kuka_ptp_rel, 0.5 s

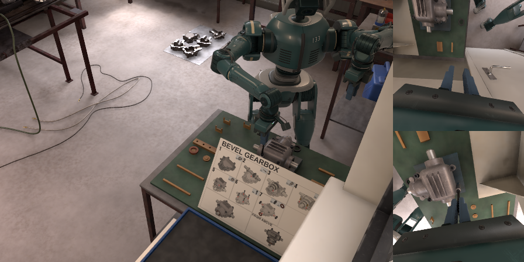R joints 105 29 -101 65 -77 93 -18, 578 -206 1082, 0 -1 -100, 80 -60 0, 5. L joints 124 14 -99 56 -62 107 -91, 522 99 1259, 1 0 -100, -70 71 0, 22. Torso joints 426. Base. Camera 1645 -454 2157, -72 -1 -69, 0 100 -1

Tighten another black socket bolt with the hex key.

R: PTP_REL {A1 -0.13, A2 -0.60, A3 0.03, A4 -0.75, A5 0.01, A6 0.02, A7 -0.15}
R: GRIP(0.0)
L: PTP_REL {A1 -0.03, A2 -0.03, A3 -0.01, A4 -0.09, A5 -0.01, A6 0.01, A7 -0.06}
